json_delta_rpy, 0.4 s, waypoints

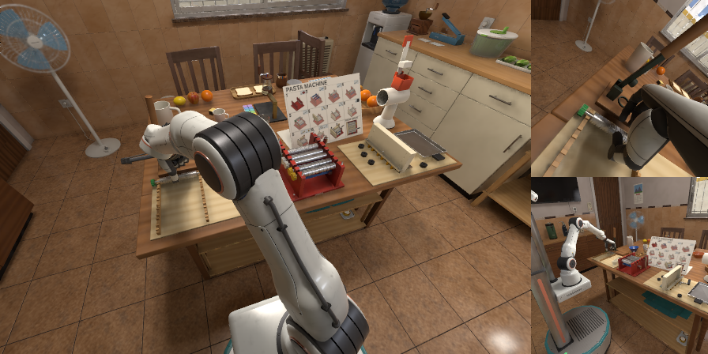R 724 290 45, 1 -1 -100, 100 2 1, 13, tips 24 42 155, 25 92 157, 9 62 106, -14 57 94, -30 55 85. Base. Head -18 46. Camera 19 133 675, 66 -21 -72, -30 -95 0

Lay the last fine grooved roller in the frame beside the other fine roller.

{"arm": {"position": {"x": 0.2, "y": -2.5, "z": -0.2}, "thumb": {"thumb_x": -0.1, "thumb_y": 0.0, "thumb_z": 0.0}, "index": {"index_x": 0.0, "index_y": -0.6, "index_z": -0.1}, "middle": {"middle_x": 0.0, "middle_y": 0.1, "middle_z": 0.2}, "ring": {"ring_x": -0.1, "ring_y": 0.4, "ring_z": -0.1}, "little": {"little_x": 0.4, "little_y": 0.0, "little_z": -0.2}}, "base": {"forward": -0.1, "left": 0.0, "turn_left": 0.0}, "head": {"pan": 0.1, "tilt": 0.0}}
